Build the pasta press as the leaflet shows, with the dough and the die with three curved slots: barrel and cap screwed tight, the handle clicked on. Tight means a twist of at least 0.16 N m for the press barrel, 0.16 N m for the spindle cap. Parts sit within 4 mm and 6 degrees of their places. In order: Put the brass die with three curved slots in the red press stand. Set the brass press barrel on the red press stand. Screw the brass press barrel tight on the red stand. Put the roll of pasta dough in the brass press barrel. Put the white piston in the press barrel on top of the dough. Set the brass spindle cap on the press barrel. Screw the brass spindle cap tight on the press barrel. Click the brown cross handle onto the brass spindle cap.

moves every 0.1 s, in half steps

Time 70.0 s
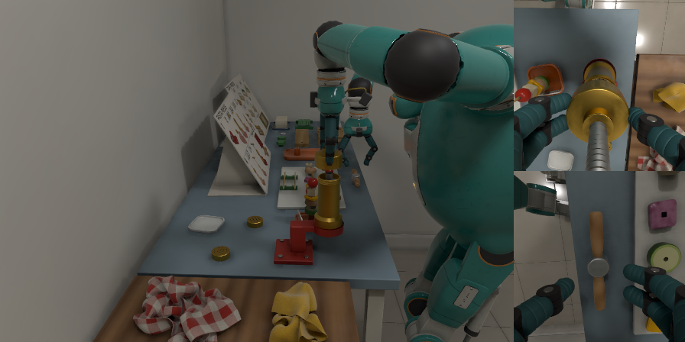C521 R577618570500600500401500511046t500467646i512531647m488531647e609542636 L537574464499600500487500401050t500534645i512467646m488466646e554520392

L505526496
L502532499
L500524500
L500514500
L500508500
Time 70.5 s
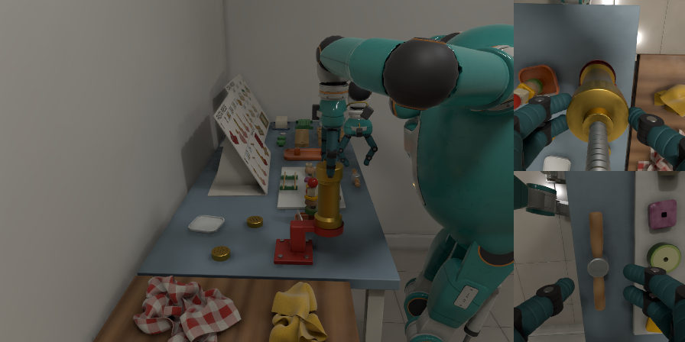C521 R577618570500600500401500511046t500467646i512531647m488531647e609542636 L537581463498600499487499401050t500534645i512467646m488465646e554523391

L500506500
hold
L500502500
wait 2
L500502500498542501500
L500502500498586501500
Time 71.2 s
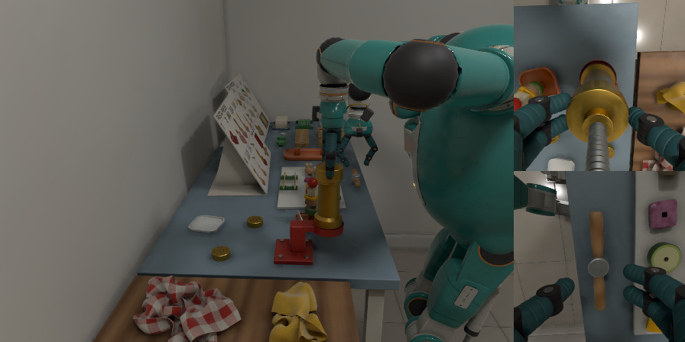C521 R577618570500600500401500511046t500467646i512531647m488531647e609542636 L537582464498600499483499402050t500534645i512467646m488466646e554524391

L500502500497602500500
L500502500497604500500
L502502499497602500500e502498499
L503502500497602500500
L503502500497604500500
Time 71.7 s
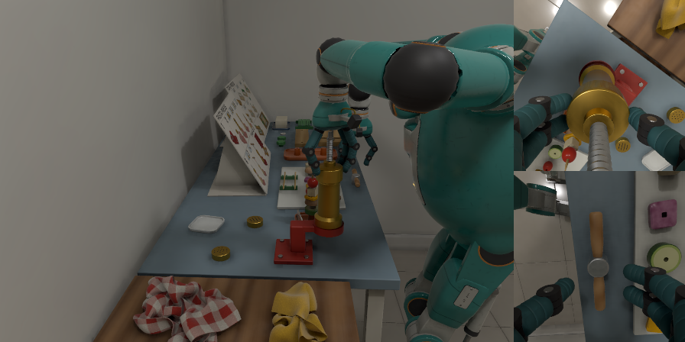C521 R577618570500600500401500511046t500467646i512531647m488531647e609542636 L537582464498600499406498466050t500534645i512467646m488466646e554524391

L503502500497604500500
L503502500497602500500
L504502499497602500500
L504502499497602500500e500500500
L504502499497604500500
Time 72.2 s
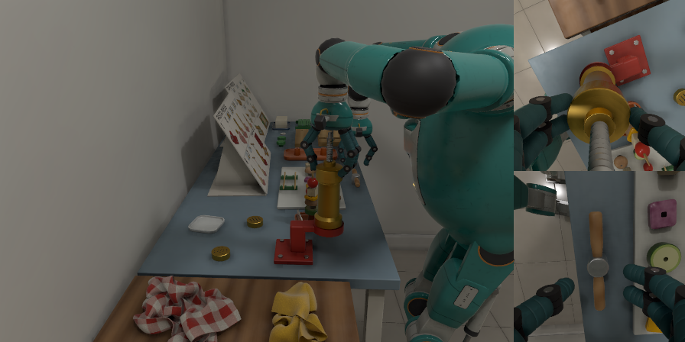C521 R577618570500600500401500511046t500467646i512531647m488531647e609542636 L537582464498600499419499558050t500535645i512467646m488467646e554525391

L504502499497604500500
L506502498497602500500
L506502498497602500500
L505502496497604500500e503500498
L505502496497604500500
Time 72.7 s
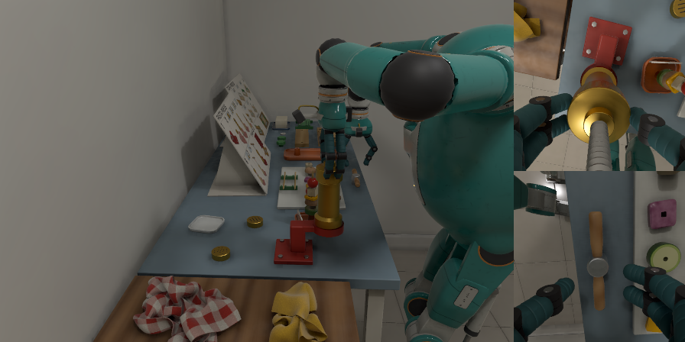C521 R577618570500600500401500511046t500467646i512531647m488531647e609542636 L537582464498600500502500600050t500535645i512467646m488467646e554527391

L505502496496602498500
L505502496494602499500
L503502495496602501500
L503502495497602500500e503498498
L503502495494604499500
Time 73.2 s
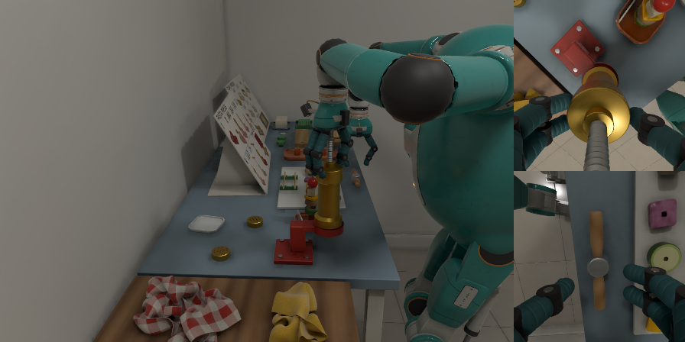C521 R577618570500600500401500511046t500467646i512531647m488531647e609542636 L537582464498600500583502555050t500534645i512467646m488466646e554528391

L503502495496604501500
L502502493496602501500
L501502494496602501500
L501502494496602501500
L501502494496602501500e502500496
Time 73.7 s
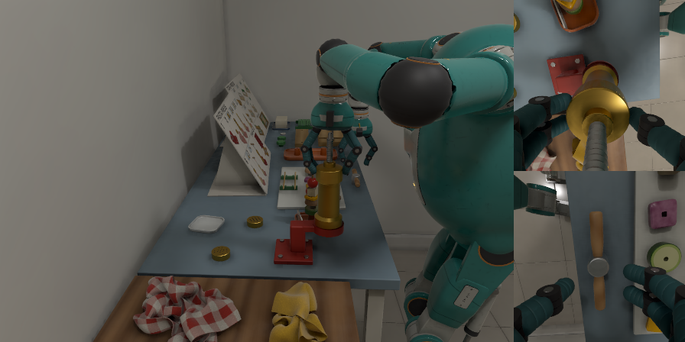C521 R577618570500600500401500511046t500467646i512531647m488531647e609542636 L538582464498600499593501462050t500534645i512467646m488466646e553529391

L499502496497602500500
L499502496497602500500
L499502496498596501500
L499502496498560501500
hold
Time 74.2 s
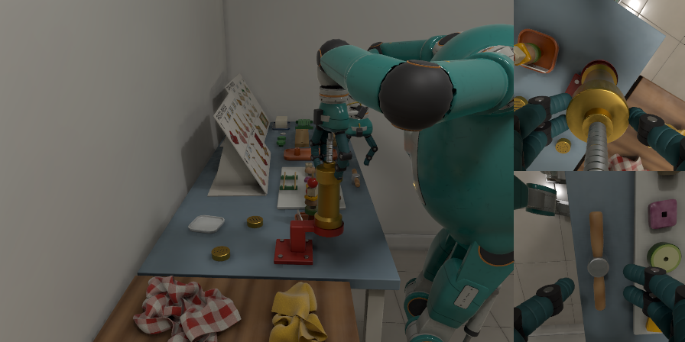C521 R577618570500600500401500511046t500467646i512531647m488531647e609542636 L538582464498600499534500406050t500534645i512467646m488466646e553530391

hold
L499502498500500500500
L500498500
hold
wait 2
L499502498t500478494i500517496m500518496
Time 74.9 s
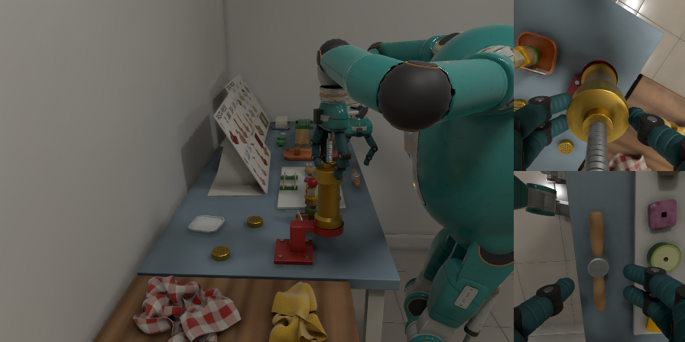C521 R577618570500600500401500511046t500467646i512531647m488531647e609542636 L538582464498600499533500406050t500534645i512467646m488466646e553530391

Lt500491499i500507499m500508499
Lt500501500i500499500m500499500
Lt500502500i500498500m500498500
Lt500503500i500497500m500497500
Lt500504500i500497500m500497500
L500500500t500504500i500496500m500496500
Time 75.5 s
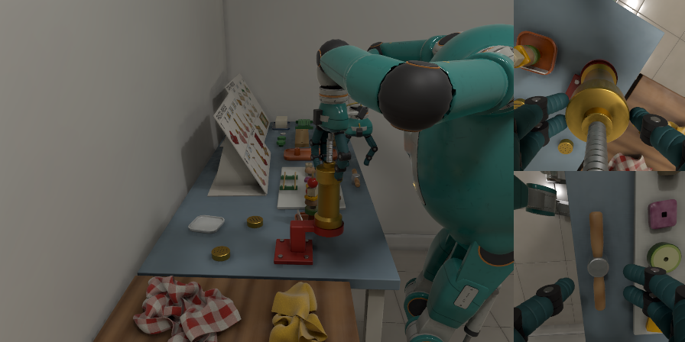C521 R577618570500600500401500511046t500467646i512531647m488531647e609542636 L537583464498600499533500406058t500538645i512463646m488462647e553530391

Lm500498500
L500500500500498500500
L500500500500466500500
L500502500501424502500
L500502500503404500500
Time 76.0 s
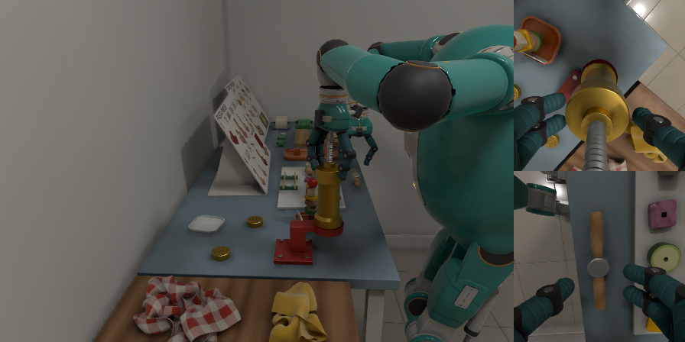C521 R577618570500600500401500511046t500467646i512531647m488531647e609542636 L537583464498600499558500419063t500540645i512460646m488460647e553530391

L502502499503398500500
L502500499503398500500
L500500500503398500500
L500500500503398500500e502490499
L500500500503398500500
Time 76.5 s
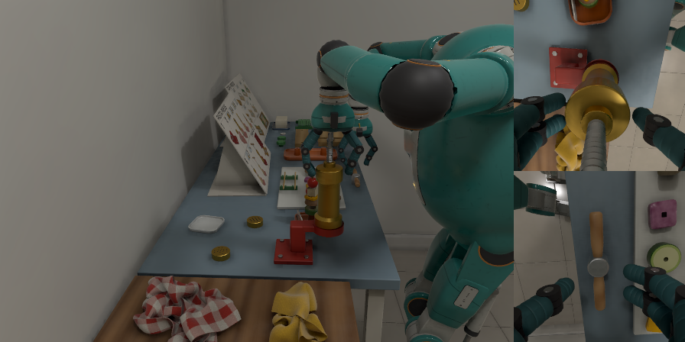C521 R577618570500600500401500511046t500467646i512531647m488531647e609542636 L538583464498600499600502502063t500540645i512460646m488460647e553529391

L500498500503398500500
L500500500503398500500
L500500500503398500500
L500500500503398500500
L500500500503398500500
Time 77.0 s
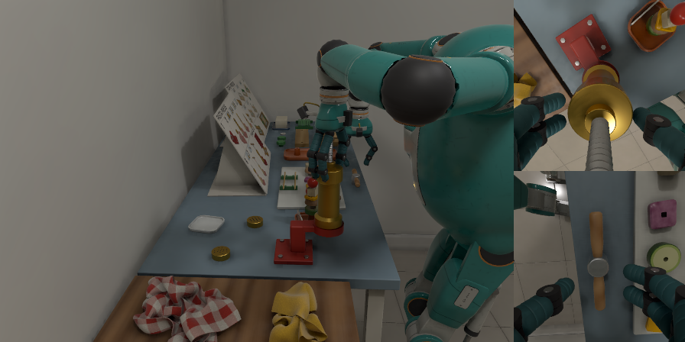C521 R577618570500600500401500511046t500467646i512531647m488531647e609542636 L538583463498600499555502583063t500540645i512460646m488460647e554528391

L500500500502398499500e500492503
L500500500502398499500
L500500500501398502500
L500500500501398502500
L500498500503398500500
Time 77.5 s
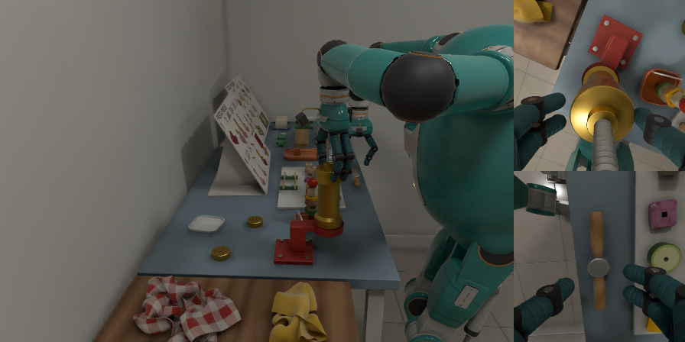C521 R577618570500600500401500511046t500467646i512531647m488531647e609542636 L538583464498600499462500593063t500541645i512460646m488460647e554527391

L500500500503398500500
L500500500503398500500
L500500500503398500500e501490502
L500500500503398500500
L500500500503398500500
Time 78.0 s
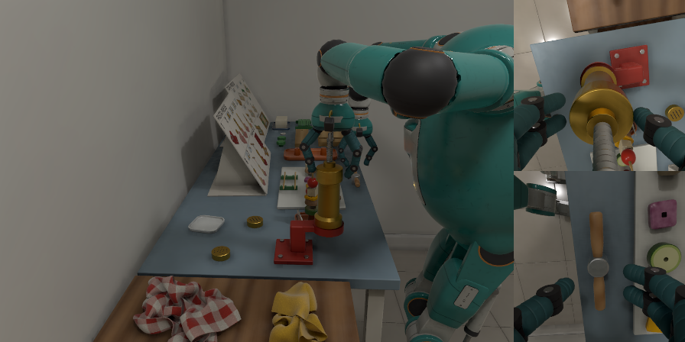C521 R577618570500600500401500511046t500467646i512531647m488531647e609542636 L538583464498600499402498521063t500541645i512460646m488460647e554526391

L500500500503398500500
L500500500502398499500
L500500500502398499500
L500500500503398500500
L500500500501398502500e502490499
